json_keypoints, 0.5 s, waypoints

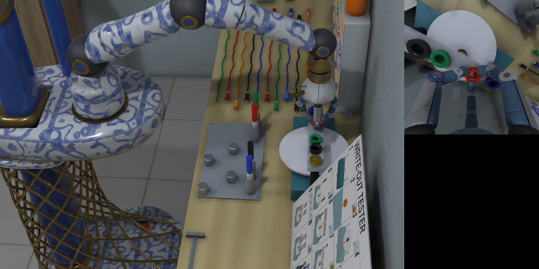R 656 -36 133, 0 0 -100, 7 100 0, 25, tips 0 -17 146, 18 11 146, -21 11 147. Base. Camera 544 -1331 1302, -11 72 -68, 99 8 -7
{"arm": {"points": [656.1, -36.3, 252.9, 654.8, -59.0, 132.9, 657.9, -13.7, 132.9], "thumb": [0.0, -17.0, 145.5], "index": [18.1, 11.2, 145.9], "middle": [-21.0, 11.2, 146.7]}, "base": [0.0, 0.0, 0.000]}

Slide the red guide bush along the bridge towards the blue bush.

{"arm": {"points": [656.1, -37.9, 256.7, 655.1, -52.8, 136.7, 656.9, -23.9, 136.6], "thumb": [0.0, -4.5, 139.2], "index": [-1.5, -0.9, 135.1], "middle": [2.5, 1.6, 134.8]}, "base": [0.1, 0.0, 0.000]}
